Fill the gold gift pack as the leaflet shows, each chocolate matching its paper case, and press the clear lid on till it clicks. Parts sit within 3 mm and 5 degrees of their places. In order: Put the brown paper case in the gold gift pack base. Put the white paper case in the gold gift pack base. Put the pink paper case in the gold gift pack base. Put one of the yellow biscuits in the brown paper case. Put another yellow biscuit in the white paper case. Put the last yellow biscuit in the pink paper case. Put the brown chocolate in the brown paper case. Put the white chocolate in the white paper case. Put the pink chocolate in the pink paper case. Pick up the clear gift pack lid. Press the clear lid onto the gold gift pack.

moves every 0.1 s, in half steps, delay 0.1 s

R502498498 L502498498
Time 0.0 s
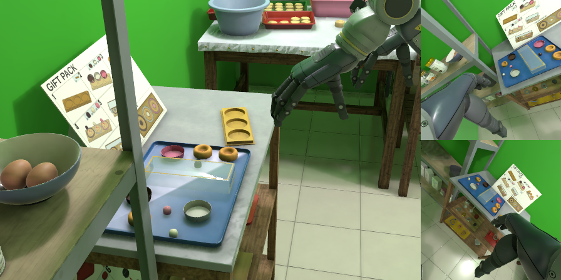C530 R596622517500600500400500505096t515488623i521606624m504606625r487607622l472604602e666627545 L541607453500600500600500495096t515512623i521394624m504394625r487393622l472396602e620611444

B503497504
B510491515
B520483530
B529475544
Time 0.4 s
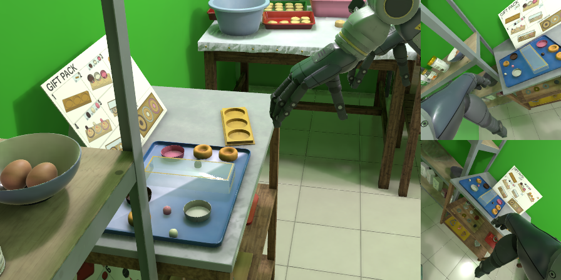C530 R592621517500600500400500502096t515488623i521606624m504606625r487607622l472604602e662627547 L539606450500600500600500498096t515512623i521394624m504394625r487393622l472396602e618610445

B537468555
L494504503 B543464563
B547461568
B548461570
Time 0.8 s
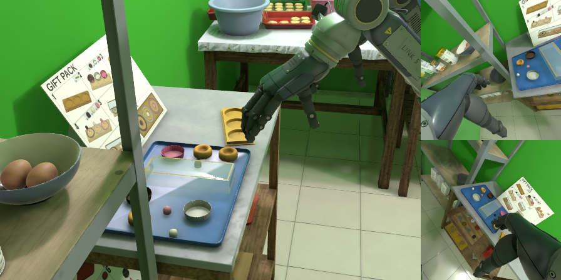C530 R565622516500600500401500485096t515488623i521606624m504606625r487607622l472604602e632627556 L524607441500600500599500516096t515512623i521394624m504394625r487393622l472396602e605611448

B547462569
B543465564
B537469555
B529475544
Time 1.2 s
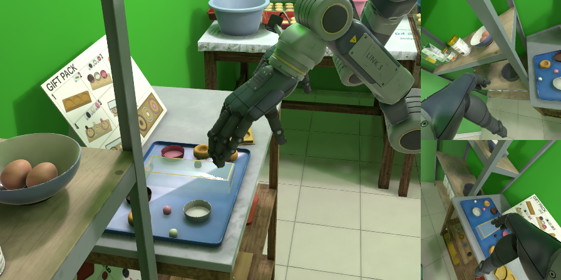C530 R534622507501600500406500465096t515488623i521606624m504606625r487607622l472604602e592627561 L510607426501600500594500535096t515512623i521394624m504394625r487393622l472396602e588611450

B520483530
B510491515
hold
hold
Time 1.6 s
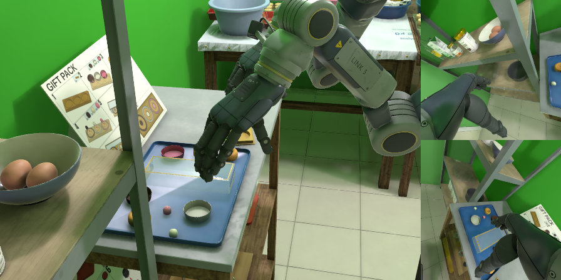C530 R523622502501600500409501458096t515488623i521606624m504606625r487607622l472604602e573627560 L505607419500600500591500542096t515512623i521394624m504394625r487393622l472396602e580611449

hold
hold
hold
hold
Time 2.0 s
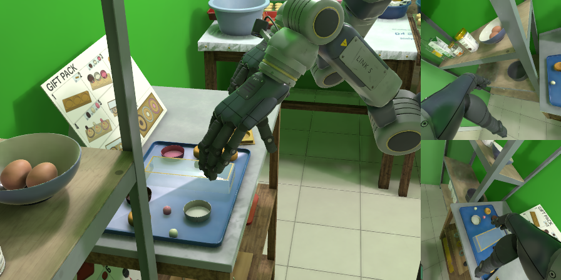C530 R525621502500600500409500458096t515488623i521606624m504606625r487607622l472604602e573627560 L506607419500600500591500542096t515512623i521394624m504394625r487393622l472396602e580611449

hold
hold
hold
hold
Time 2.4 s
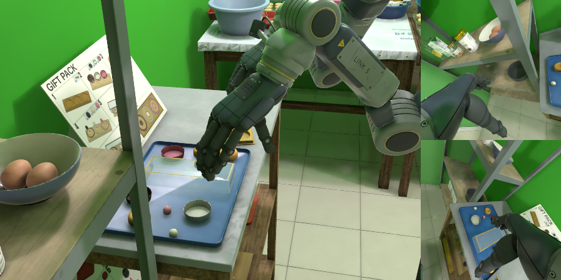C530 R524621502500600500409500458096t515488623i521606624m504606625r487607622l472604602e573627560 L506607419500600500591500542096t515512623i521394624m504394625r487393622l472396602e580611449

E491502
E469506
E438513
E405520
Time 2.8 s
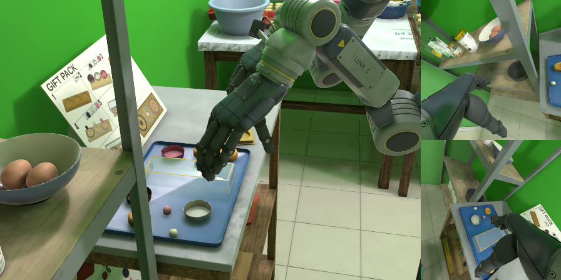C530 R524622502500600500409500458096t515488623i521606624m504606625r487607622l472604602e573627560 L506607419500600500591500542096t515512623i521394624m504394625r487393622l472396602e580611449

E378526
E362529
E358530
E367528
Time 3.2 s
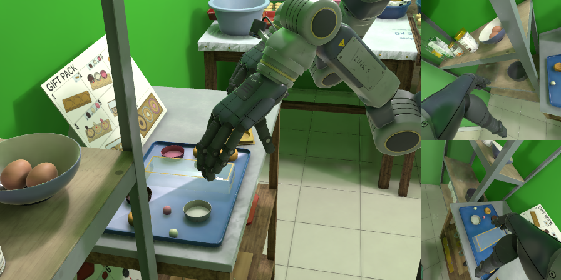C530 R524622502500600500409500458096t515488623i521606624m504606625r487607622l472604602e573627560 L506607419500600500591500542096t515512623i521394624m504394625r487393622l472396602e580611449

E388523
E419517
hold
hold
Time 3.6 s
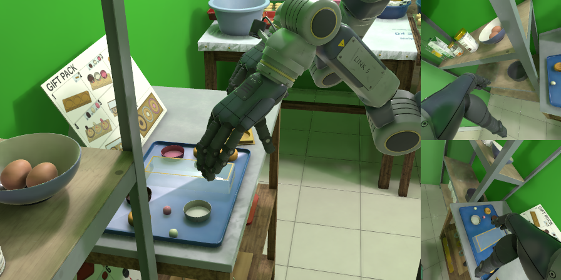C530 R524622502500600500409500458096t515488623i521606624m504606625r487607622l472604602e573627560 L506607419500600500591500542096t515512623i521394624m504394625r487393622l472396602e580611449

hold
hold
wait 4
Rr500497501
Ri501500500m501500500r500476499l501488505
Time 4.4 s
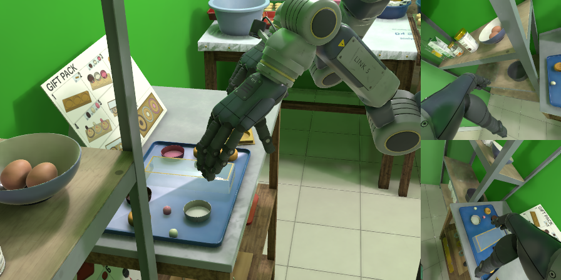C530 R524622502500600500409500458096t515488623i521606624m504606625r487607622l472604602e573627560 L506607419500600500591500542096t515512623i521394624m504394625r487393622l472396602e580611449

Ri502500500m502500500r501442481l505457504
Rr502439455l507437481
Ri502500500r502460450l506449455
Rl502477457
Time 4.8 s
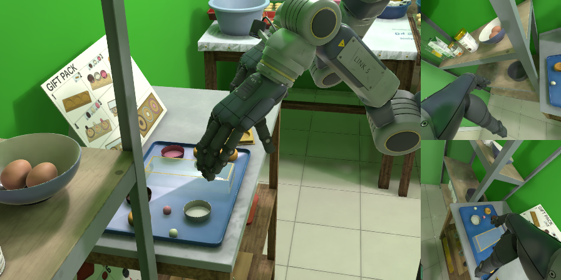C530 R524622502500600500409500458096t515488623i523605624m506606625r489544592l477550598e573627560 L506607419500600500591500542096t515512623i521394624m504394625r487393622l472396602e580611449

Rr501499488l500497475
Rl500500494
R494504499t500505501i500491501m500494500r501501495l501500496 L503498490500498500500
R470518496t500512501i500485501m500488500 L507498465500492500500
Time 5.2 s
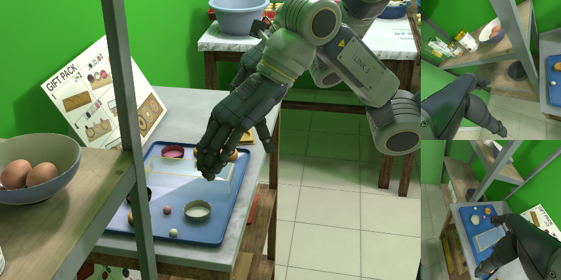C530 R524622502500600500409500458096t515488623i524605624m506606625r490540571l478538562e573627560 L506607419500600500591500542096t515512623i521394624m504394625r487393622l472396602e580611449

R445534492m500488500 L512500437500486500500
R424546490500498500500t500506500i500496500m500490500 L517500414500482500500
R411552489t500505500i500498500 L522500401500478500500
R407554490500498503500t500505501i500498500m500499500e473490504 L527498397500476500500
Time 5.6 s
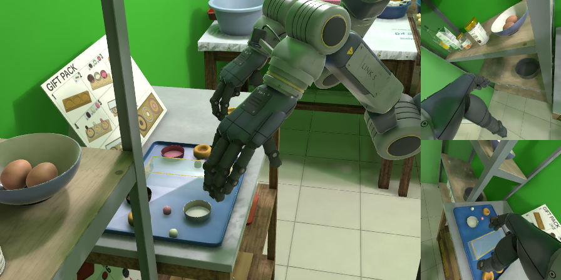C530 R510630501501600500410501457078t515499624i524592625m506593625r490541566l479539560e573627559 L508607405501600500585500552096t515512623i521394624m504394625r487393622l472396602e578610444

R407556490500498503500t500502500i500499500m501499500 L532498401500476500500
R408556492t500504500i500499500m500498500 L536498408498478501500
R408554492t500499500i500501500m500499500 L534500420498482501500
R407554490500498503500t500501500 L528500439500486500500
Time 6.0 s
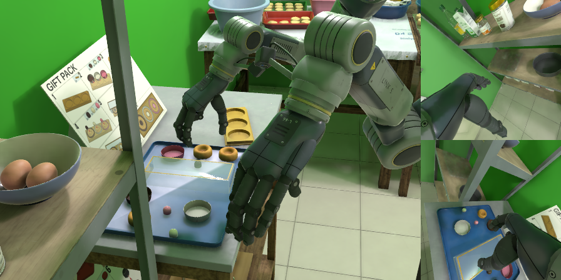C530 R489643499501600500410501456072t515504624i524590625m506590625r490541566l479539560e565625559 L514607384500600500575500566096t515512623i521394624m504394625r487393622l472396602e576610436

R406554488t500499500e445476492 L520498459500490500500
R407554490e442472487 L510498480
R408554492e442474480
R413552491500498503500
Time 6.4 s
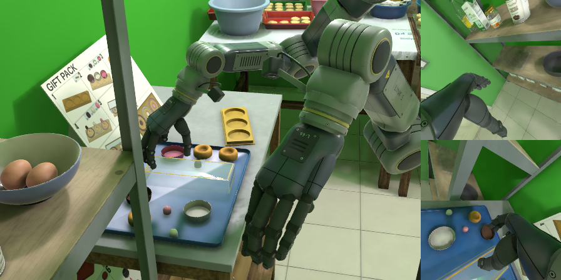C530 R469655497501600500411502455073t515503624i524591625m506591625r490540566l479539560e553619557 L517607376500600500571500570096t515512623i521394624m504394625r487393622l472396602e575609432

R421546492
R444538493
R468526493
R488510496
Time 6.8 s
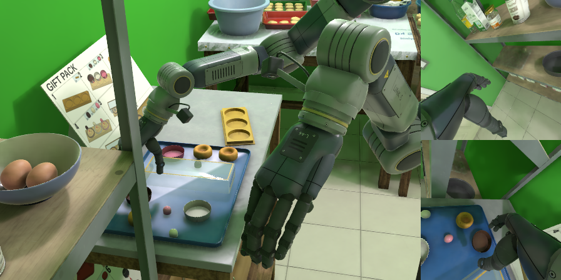C530 R453666496501600501411502454073t515503624i524591625m506591625r490540566l479539560e542614551 L517607376500600500571500570096t515512623i521394624m504394625r487393622l472396602e575609432

hold
hold
hold
R502500499
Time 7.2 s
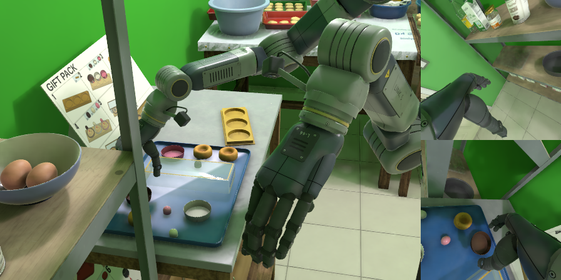C530 R452666496500600500411500454073t515503624i524591625m506591625r490540566l479539560e541614550 L517607376500600500571500570096t515512623i521394624m504394625r487393622l472396602e575609432

hold
hold
L506498498
hold
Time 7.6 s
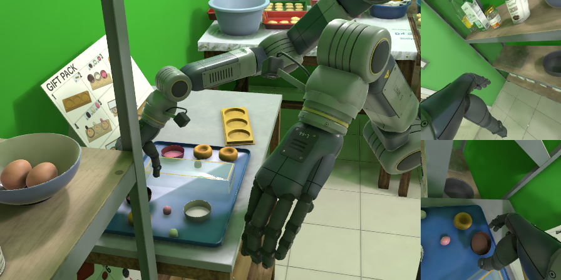C530 R452667496500600500411500454073t515503624i524591625m506591625r490540566l479539560e541614550 L517607376500600500571500570096t515512623i521394624m504394625r487393622l472396602e575609432

hold
hold
R499516496 L502500499
R495534493
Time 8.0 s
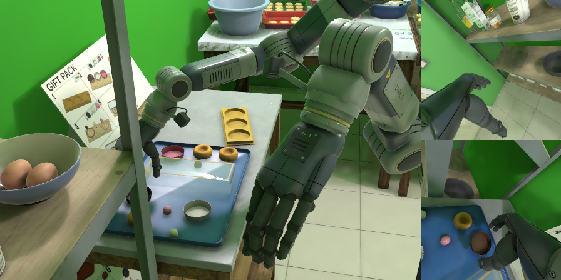C530 R452667496500600500411500454073t515503624i524591625m506591625r490540566l479539560e541614550 L518606376500600500571500570096t515512623i521394624m504394625r487393622l472396602e575609432

R497538495
R500532500t500504500i500496500m500496500
R503518500t500507500i500495500m500494500
R503506500t500505500i500498500m500498500l500500499
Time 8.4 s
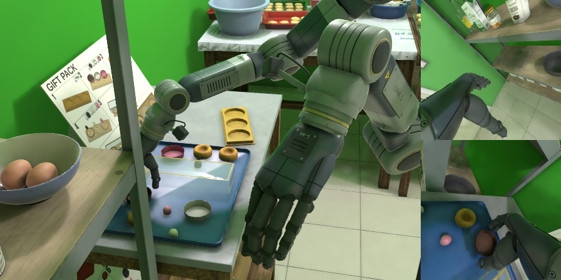C530 R451675495501600500411501454069t515505624i524589625m506589625r490541566l479539560e541615547 L517607376500600500571500570096t515512623i521394624m504394625r487393622l472396602e575609432

Rt500502500i500498500m500497500l500501500
Rt500504500i500495500m500495500l500501500
Ri500495500l500500501
Rt500504500i500495500m500495500
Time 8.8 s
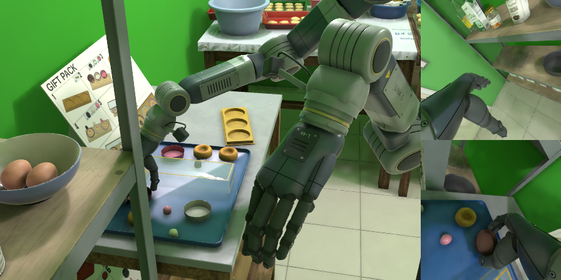C530 R451675495500600500411500454060t515509624i524584625m506584625r490541566l479540559e541615547 L517607376500600500571500570096t515512623i521394624m504394625r487393622l472396602e575609432

Rt500503500i499500500m500499500
Rt500507500i500498500m500498500r500500498l500500498
Rt500512499i500496500m500496499r500500497l501500497
Rm500495499
R504496499t500512499i499494500m500493499r499500497l501501497
R506496498i499493500m500492499r499500497
